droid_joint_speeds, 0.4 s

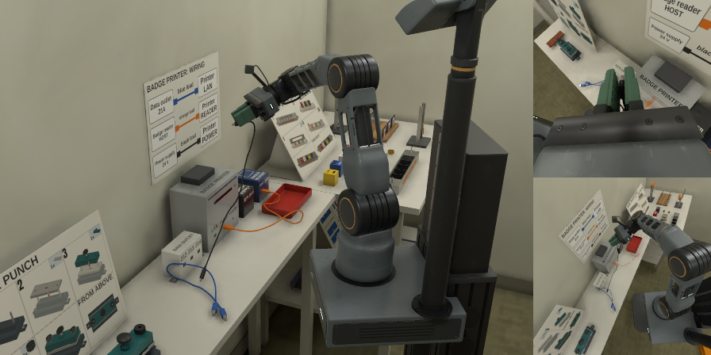R joints 72 13 100 65 82 69, 353 -351 417, 84 31 -44, 35 -94 0, 11. Torso joints 537. Base. Camera 390 1293 978, -6 -91 -41, -100 7 0

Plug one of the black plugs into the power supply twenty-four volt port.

[0.09, 0.02, -0.02, 0.13, -0.15, 0.08, 1.00, 0.000, 0.000, 0.000, 0.000]
